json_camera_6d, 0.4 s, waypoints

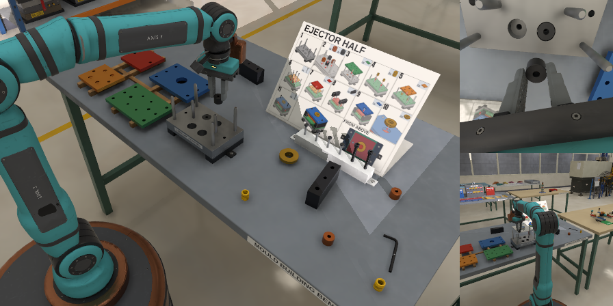R -34 -174 1159, 0 72 69, -90 -30 31, 26. Base. Camera 793, 1 -72 -69
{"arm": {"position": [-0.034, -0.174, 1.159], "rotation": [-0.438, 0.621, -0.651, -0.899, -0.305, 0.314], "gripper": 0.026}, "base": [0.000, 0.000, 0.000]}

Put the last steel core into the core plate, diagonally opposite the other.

{"arm": {"position": [-0.077, -0.124, 1.084], "rotation": [-0.481, 0.602, -0.637, -0.877, -0.335, 0.345], "gripper": 0.000}, "base": [0.000, 0.000, 0.000]}
